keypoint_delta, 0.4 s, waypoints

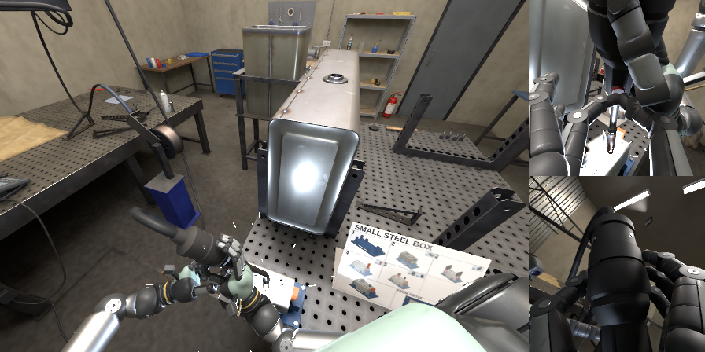R -136 473 243, -60 -63 49, 79 -55 27, 66, tips 0 -42 144, 23 39 146, 0 42 147, -23 35 146. L -118 564 236, 92 -27 29, 26 -15 -95, 0, tips 0 9 144, 23 -78 145, 0 -2 145, -23 -78 145. Base. Head -20 41. Camera 869, 0 66 75, 100 0 0

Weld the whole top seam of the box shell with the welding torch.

R503499498513487503491506495t500534491i500484497m500481498r500481496 L507498499500499499500499499t500472482i500499500m500539470r500499500 B500500500
